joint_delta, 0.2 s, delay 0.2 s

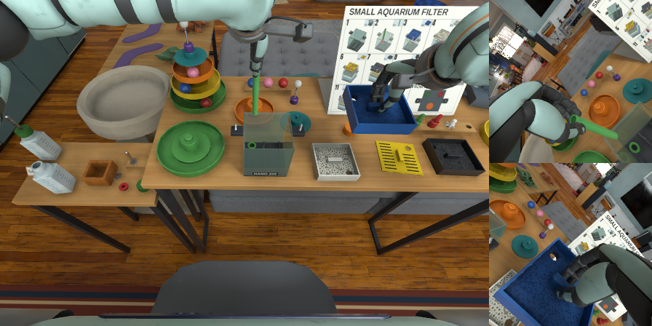R joints 74 90 -62 130 92 -81 89, 431 -272 232, 0 0 -100, 100 -1 0, 7, tips 12 29 105, 20 49 105, 6 48 104. L joints 101 36 -74 99 96 -100 113, 492 -24 272, 3 0 -100, -100 8 -3, 7, tips 13 -29 105, 20 -50 105, 6 -48 105. Torso joints 350. Base. Head 0 54. Camera 83 -2 543, 55 0 -83, 0 -100 0

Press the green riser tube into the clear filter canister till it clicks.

R499501500500500502498493t500516494i499495498m499490494 L493500497506488505506493t500492497i499504499m500504498 B500500500 E499500
